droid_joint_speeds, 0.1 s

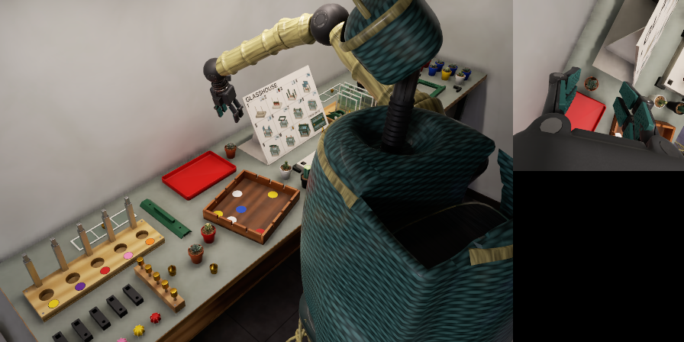R joints 113 0 33 65 -59 -61 108, 951 -37 218, 17 -29 -94, -86 -51 0, 68. Torso joints 807. Base. Camera -468 555 1134, 70 -35 -62, -45 -89 0

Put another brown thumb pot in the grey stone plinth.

[-0.36, -0.17, -0.12, -0.44, 0.19, -0.13, 0.42, 0.39, -0.005, 0.000, 0.000, 0.00]
